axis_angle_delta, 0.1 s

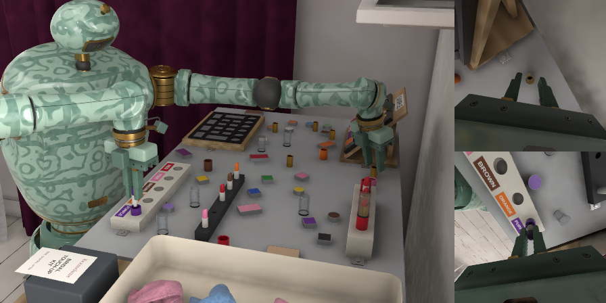R 469 -37 78, 0 0 -100, 93 37 0, 12. L 662 577 42, 4 26 -96, 98 -18 -1, 34. Base. Camera 1360 -484 590, -72 57 -39, 62 78 0

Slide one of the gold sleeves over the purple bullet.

right position: -0.1 0.0 -0.6; rotation: 0.18 -0.79 0.58 0.1; gripper: 1.0
left position: 0.0 0.0 -0.8; rotation: -0.60 -0.79 0.10 0.1
base: 0.0 0.0 0.0
